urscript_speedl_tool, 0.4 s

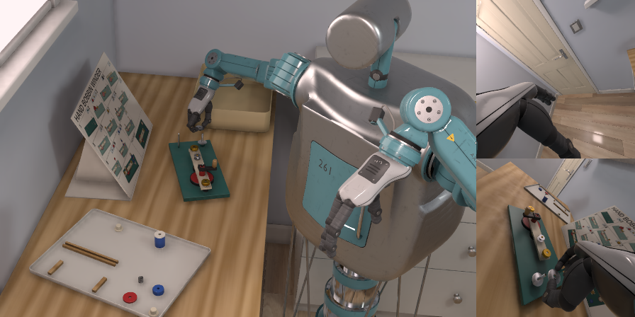R -69 1116 1847, 0 100 0, -62 0 -78, 11, tips 17 28 107, 18 64 108, 6 44 66. L 215 684 839, 0 100 0, 76 0 65, 96, tips 15 12 123, 21 -106 124, 4 -106 125. Base. Camera 1188, 3 55 83, 100 -5 0

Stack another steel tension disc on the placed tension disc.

speedl(in_tool([0.033, -0.007, 0.023, 0.04, 0.27, 0.00]), a=5) # right
rq_move(255) # right
set_thumb([0.000, 0.000, 0.000]) # right
set_index([0.000, 0.000, 0.000]) # right
set_middle([0.000, 0.000, 0.000]) # right
speedl(in_tool([0.000, 0.000, 0.000, 0.00, 0.00, 0.00]), a=5) # left
rq_move(0) # left
set_thumb([0.000, 0.000, 0.000]) # left
set_index([0.000, 0.000, 0.000]) # left
set_middle([0.000, 0.000, 0.000]) # left
set_base([0.000, 0.000, 0.000])
